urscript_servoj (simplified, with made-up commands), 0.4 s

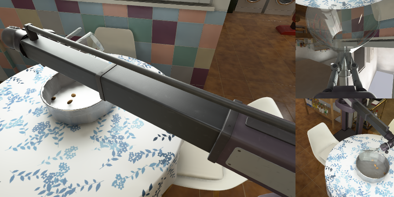R joints -67 267 297 -65 -103 -85, 594 858 1071, 73 -54 -41, 59 81 -1, 6. Torso joints 652. Camera -50 425 1435, 71 11 -69, 16 -99 2
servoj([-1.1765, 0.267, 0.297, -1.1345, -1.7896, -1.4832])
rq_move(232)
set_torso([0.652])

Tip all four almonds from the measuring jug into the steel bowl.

servoj([-1.1880, 0.269, 0.299, -1.2330, -1.8104, -1.5031])
rq_move(255)
set_torso([0.654])
